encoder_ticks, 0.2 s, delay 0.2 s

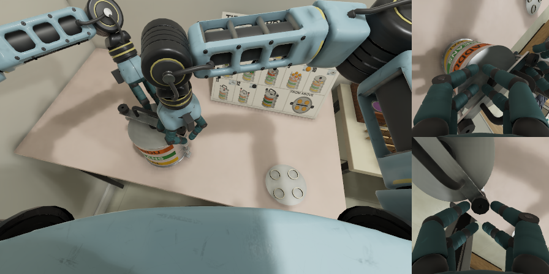R joints 98 9 -90 109 -82 88 -21, 321 54 196, 0 0 -100, 52 -86 0, 30, tips 19 -23 131, 19 23 131, -19 10 127, -19 -11 127. L joints 93 47 -97 93 -57 89 -99, 420 150 175, -41 -32 -85, -68 -51 52, 4, tips 19 10 131, 19 -10 131, -19 -10 131, -19 10 131. Torso joints 676. Base. Head 0 63. Camera 116 1 576, 45 0 -89, 0 -100 0
3162,2150,1019,3284,1112,3052,1804,30,19,-23,131,19,23,131,-19,10,127,-19,-11,127,3104,2580,943,3105,1397,3061,923,4,19,10,131,19,-10,131,-19,-10,131,-19,10,131,676,0,0,2048,2048,2764

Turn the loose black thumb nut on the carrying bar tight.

3133,2171,1037,3270,1088,3081,1090,34,19,-25,131,19,25,131,-19,24,131,-19,-24,131,3100,2580,941,3105,1394,3057,921,9,19,10,132,19,-16,133,-19,-22,135,-19,10,131,676,0,0,2048,2047,2762
